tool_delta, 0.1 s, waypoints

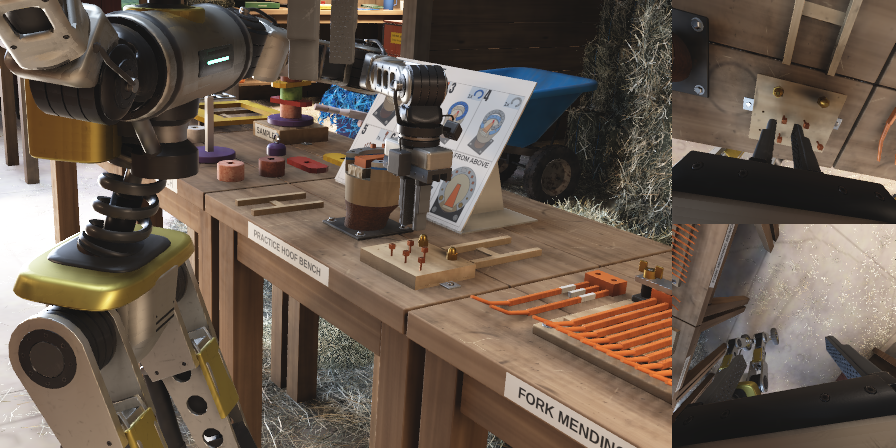R -6 69 674, 0 100 0, -24 0 -97, 110. L 134 376 1260, -1 100 1, 54 1 -84, 22. Base. Camera 452, 1 29 96, 100 -4 0

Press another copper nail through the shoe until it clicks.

R500500500 L500501527500501500500 B500500500
